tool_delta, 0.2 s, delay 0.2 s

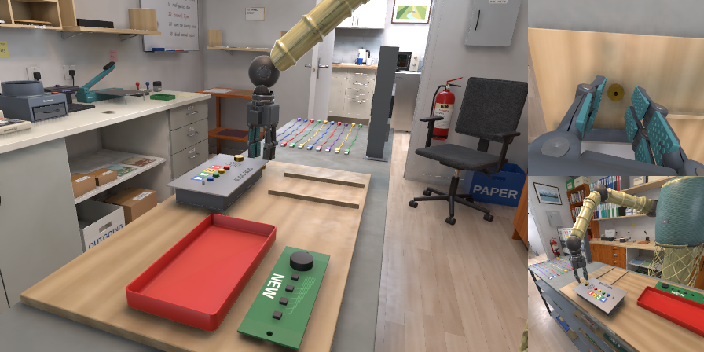R 3 305 1029, 0 100 -1, 84 0 -55, 38. Camera 367, 1 34 94, 100 -3 0

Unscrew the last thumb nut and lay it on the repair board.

R489499448500500521500
